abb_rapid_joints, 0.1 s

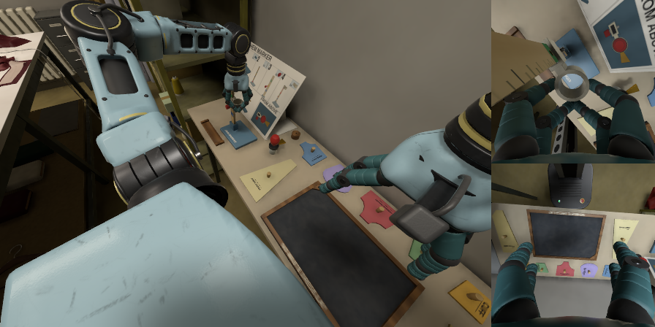R joints 120 14 -78 107 124 -98 8, 284 25 340, 0 0 -100, 0 100 0, 112, tips 19 -66 131, 19 66 131, -19 66 131, -19 -66 131. L joints 5 111 -16 95 108 -77 141, 395 542 180, 2 6 -100, 78 -62 -2, 38, tips 19 26 130, 19 -29 131, -19 -3 130, -19 6 130. Torso joints 671. Base. Camera 96 63 562, 34 49 -80, 82 -58 0
T_ROB_R: MoveAbsJ [120.3,14.2,-78.2,107.0,124.1,-98.2,8.4], vmax, fine, tool0;
T_ROB_R: g_MoveTo 111.7;
T_ROB_R: Set_thumb [18.6,-65.8,131.2];
T_ROB_R: Set_index [18.6,65.7,131.2];
T_ROB_R: Set_middle [-18.6,65.7,131.2];
T_ROB_R: Set_ring [-18.6,-65.7,131.2];
T_ROB_L: MoveAbsJ [4.8,111.5,-16.0,94.7,107.5,-76.8,141.0], vmax, fine, tool0;
T_ROB_L: g_MoveTo 38.3;
T_ROB_L: Set_thumb [18.6,25.7,130.1];
T_ROB_L: Set_index [18.6,-28.8,130.9];
T_ROB_L: Set_middle [-18.6,-3.1,130.4];
T_ROB_L: Set_ring [-18.6,6.4,130.3];
Set_torso [670.7];
Set_base [0.0,0.0,0.0];

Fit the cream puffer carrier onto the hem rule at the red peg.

T_ROB_L: MoveAbsJ [4.7,111.1,-16.4,95.0,107.0,-76.1,141.3], vmax, fine, tool0;
T_ROB_L: g_MoveTo 23.7;
T_ROB_L: Set_thumb [18.6,1.6,121.0];
T_ROB_L: Set_index [18.6,10.2,113.5];
T_ROB_L: Set_middle [-18.6,30.1,104.7];
T_ROB_L: Set_ring [-18.6,-26.0,106.7];
